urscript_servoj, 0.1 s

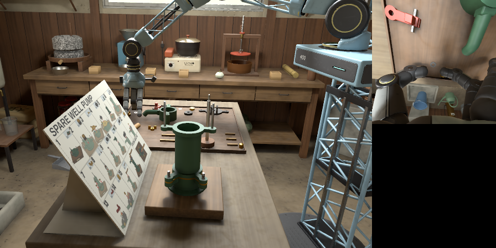R joints 44 72 27 67 -35 49 -90, 788 -408 915, 0 0 -100, 16 99 0, 26, tips 0 -26 158, 30 124 157, 0 24 160, -30 124 157. Torso joints 706. Base. Camera 859 985 1392, -21 -90 -37, -98 21 2
servoj([0.7622, 1.2541, 0.4795, 1.1649, -0.6143, 0.8633, -1.5776])
rq_move(211)
set_thumb([0.000, -0.026, 0.158])
set_index([0.030, 0.124, 0.157])
set_middle([0.000, 0.024, 0.160])
set_ring([-0.030, 0.124, 0.157])
set_torso([0.706])
set_base([0.000, 0.000, 0.0000])

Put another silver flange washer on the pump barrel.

servoj([0.7573, 1.2715, 0.4720, 1.1610, -0.6186, 0.8458, -1.5742])
rq_move(212)
set_ring([-0.030, 0.125, 0.157])
set_base([0.000, 0.000, 0.0001])
